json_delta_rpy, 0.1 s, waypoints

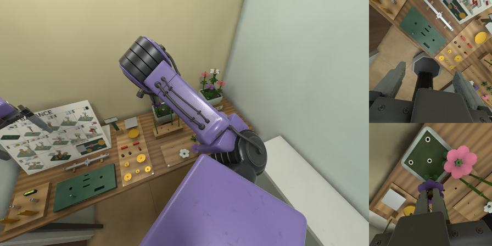R 562 -438 190, 3 -8 -100, -95 -32 0, 11. L 565 38 405, 0 0 -100, 0 -100 0, 94. Base. Head -55 52. Camera 93 -61 730, 35 -50 -79, -82 -57 0

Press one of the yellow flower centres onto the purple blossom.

{"right": {"position": {"x": 0.2, "y": -0.2, "z": -1.2}, "rotation": {"roll": -0.4, "pitch": 0.0, "yaw": 0.0}, "grip": 0.00}, "left": {"position": {"x": 0.0, "y": 0.0, "z": -0.1}}, "head": {"pan": 0.1, "tilt": 0.0}}
